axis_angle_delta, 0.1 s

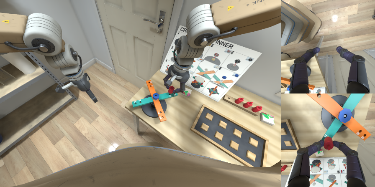R 389 -180 141, 0 0 -100, 73 69 0, 20, tips 0 -17 146, 0 19 146. L 380 220 131, 0 0 -100, 77 64 0, 46, tips 0 31 146, 0 -31 147. Base. Camera 90 -4 587, 54 -3 -84, -6 -100 0

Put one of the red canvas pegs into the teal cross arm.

right position: -0.1 0.0 -0.3; rotation: -0.49 -0.76 0.43 1.2; gripper: 0.5; thumb: 0.0 1.6 -0.6; index: 0.0 -2.3 -0.9
left position: 0.0 0.0 0.0; gripper: 4.7; thumb: 0.0 0.0 0.0; index: 0.0 -0.1 0.0
base: 0.0 0.0 0.0
